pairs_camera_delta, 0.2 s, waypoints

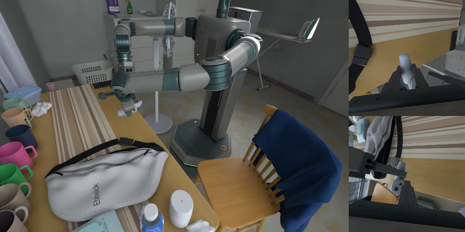R -241 -108 894, 4 97 22, -50 -17 85, 0. L -239 -28 875, -17 36 92, -43 -86 26, 37. Camera 633, 6 -79 -62

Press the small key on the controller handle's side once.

R: position x=+0 y=-1 z=+0 grip=+1 | L: position x=+0 y=+0 z=-1 grip=-10
